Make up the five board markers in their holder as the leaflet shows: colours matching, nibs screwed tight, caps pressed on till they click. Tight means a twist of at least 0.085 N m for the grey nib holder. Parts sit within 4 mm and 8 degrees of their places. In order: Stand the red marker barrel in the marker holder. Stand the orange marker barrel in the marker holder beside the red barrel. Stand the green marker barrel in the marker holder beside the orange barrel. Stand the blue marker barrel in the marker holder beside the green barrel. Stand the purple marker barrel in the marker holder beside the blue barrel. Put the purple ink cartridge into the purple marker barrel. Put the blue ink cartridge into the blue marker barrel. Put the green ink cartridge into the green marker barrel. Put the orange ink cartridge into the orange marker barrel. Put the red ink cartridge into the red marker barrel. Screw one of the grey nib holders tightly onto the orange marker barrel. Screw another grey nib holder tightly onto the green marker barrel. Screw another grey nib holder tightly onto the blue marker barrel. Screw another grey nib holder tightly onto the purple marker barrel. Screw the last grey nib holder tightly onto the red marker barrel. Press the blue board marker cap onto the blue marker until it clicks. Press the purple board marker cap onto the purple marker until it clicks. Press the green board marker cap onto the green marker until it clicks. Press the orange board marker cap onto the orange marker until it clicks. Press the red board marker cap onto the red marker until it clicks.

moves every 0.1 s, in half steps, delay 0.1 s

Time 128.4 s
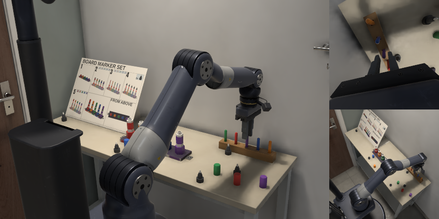C521 R574656568500600500435500424025e518569510

hold
R499498499500500500475
hold
hold
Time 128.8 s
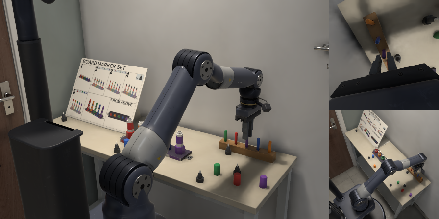C521 R574656568500600500435500424014e518569510

hold
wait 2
R499482499
R499464499
R494446497
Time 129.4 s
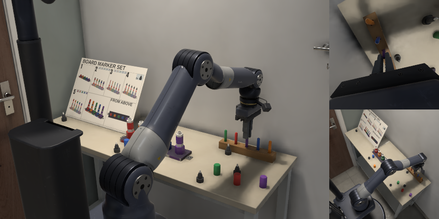C521 R574655569500600500435500424009e518569510

R487436499
R469442499
R449458500
R426466498
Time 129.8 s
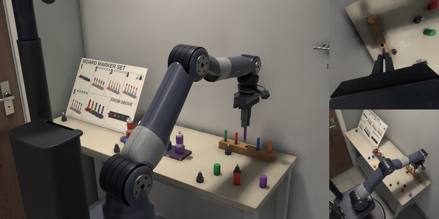C521 R570643569500600500435500424009e514564508

R406468499
R398468499
R400470501
R398470499
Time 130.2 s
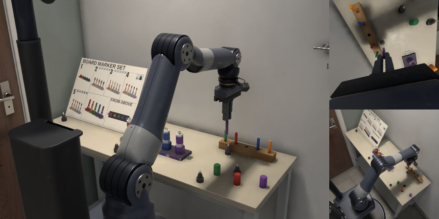C521 R552636569500600500435501424009e502555503

R398470499
R399470498
R401470499499500501500
R405472500
